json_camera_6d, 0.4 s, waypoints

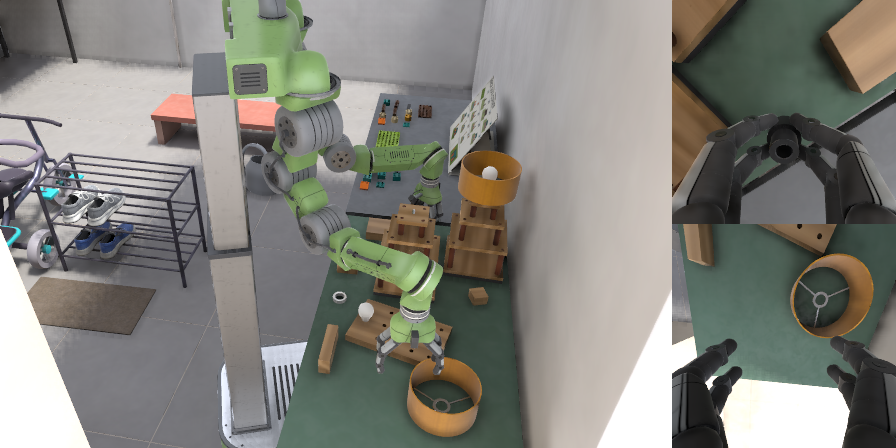R 158 303 1281, -1 81 59, 100 2 -2, 104, tips 18 -60 147, 18 60 147, -18 60 146, -18 -60 147. L 303 -12 1988, 0 80 59, -63 -46 62, 12, tips 20 13 145, 18 -14 145, -18 -14 145, -18 15 145. Base. Camera 1228, 1 -81 -59
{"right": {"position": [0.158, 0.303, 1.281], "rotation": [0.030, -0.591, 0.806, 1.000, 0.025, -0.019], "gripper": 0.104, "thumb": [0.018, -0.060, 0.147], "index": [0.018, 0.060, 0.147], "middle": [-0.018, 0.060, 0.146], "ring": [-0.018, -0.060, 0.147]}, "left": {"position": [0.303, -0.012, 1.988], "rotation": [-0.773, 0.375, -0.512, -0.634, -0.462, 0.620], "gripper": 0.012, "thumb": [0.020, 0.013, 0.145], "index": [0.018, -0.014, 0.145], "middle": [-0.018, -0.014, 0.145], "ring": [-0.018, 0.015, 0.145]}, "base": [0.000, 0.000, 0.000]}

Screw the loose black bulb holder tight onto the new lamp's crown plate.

{"right": {"position": [0.158, 0.303, 1.281], "rotation": [0.030, -0.591, 0.806, 1.000, 0.025, -0.019], "gripper": 0.105, "thumb": [0.018, -0.061, 0.146], "index": [0.018, 0.060, 0.147], "middle": [-0.018, 0.060, 0.147], "ring": [-0.018, -0.060, 0.147]}, "left": {"position": [0.275, -0.064, 1.886], "rotation": [-0.380, 0.545, -0.747, -0.925, -0.236, 0.298], "gripper": 0.000, "thumb": [0.018, -0.008, 0.133], "index": [0.018, 0.018, 0.127], "middle": [-0.018, 0.018, 0.127], "ring": [-0.018, -0.018, 0.126]}, "base": [0.000, 0.000, 0.000]}
